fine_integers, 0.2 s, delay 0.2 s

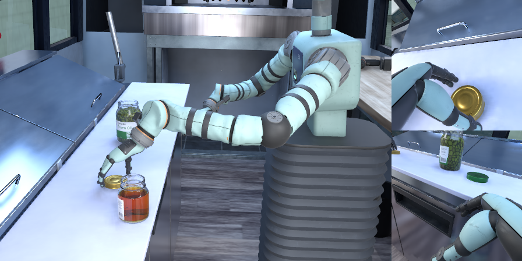R 433 -43 888, -3 62 -78, 98 19 11, 80, tips 13 -7 104, 18 85 106, 3 86 105. L 628 457 938, 23 -20 -95, -67 -75 0, 75, tips 13 4 105, 18 -83 106, 3 -84 105. Camera 377 1508 1434, 4 -94 -33, -100 -5 2
43299,-4325,88754,-16237,-20512,-6855,7985,1269,-673,10418,1778,8515,10557,312,8628,10501,62814,45683,93813,28015,-10694,4412,7516,1277,423,10464,1771,-8339,10581,347,-8366,10542

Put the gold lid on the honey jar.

41974,-4105,95635,-14476,-20645,-5270,8029,1267,-703,10494,1780,8511,10583,320,8595,10504,62964,45515,92888,28002,-10697,4377,6109,1277,-147,10474,1770,-7822,10566,350,-7709,10543
